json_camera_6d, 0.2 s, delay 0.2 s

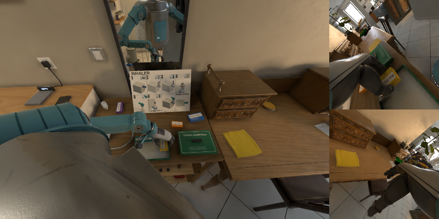R 546 250 236, 0 68 74, 67 -55 50, 96, tips 15 -12 123, 21 106 124, 4 106 125. L -3 189 600, 0 67 75, -100 5 -4, 39, tips 15 -18 124, 21 -72 125, 4 -72 125. Base. Head 42 48. Camera 632, 0 -68 -74
{"right": {"position": [0.546, 0.250, 0.236], "rotation": [-0.744, -0.493, 0.451, 0.668, -0.549, 0.502], "gripper": 0.096, "thumb": [0.015, -0.012, 0.123], "index": [0.021, 0.106, 0.124], "middle": [0.004, 0.106, 0.125]}, "left": {"position": [-0.003, 0.189, 0.600], "rotation": [0.061, 0.744, -0.665, -0.998, 0.048, -0.038], "gripper": 0.039, "thumb": [0.015, -0.018, 0.124], "index": [0.021, -0.072, 0.125], "middle": [0.004, -0.072, 0.125]}, "base": [0.000, 0.000, 0.000], "head": [0.732, 0.830]}

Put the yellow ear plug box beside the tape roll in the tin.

{"right": {"position": [0.546, 0.250, 0.236], "rotation": [-0.744, -0.492, 0.452, 0.668, -0.549, 0.502], "gripper": 0.096, "thumb": [0.015, -0.012, 0.123], "index": [0.021, 0.106, 0.124], "middle": [0.004, 0.106, 0.125]}, "left": {"position": [-0.003, 0.192, 0.604], "rotation": [0.051, 0.741, -0.670, -0.999, 0.040, -0.032], "gripper": 0.024, "thumb": [0.016, -0.034, 0.121], "index": [0.020, -0.062, 0.123], "middle": [0.004, -0.065, 0.123]}, "base": [0.000, 0.000, 0.000], "head": [0.732, 0.830]}
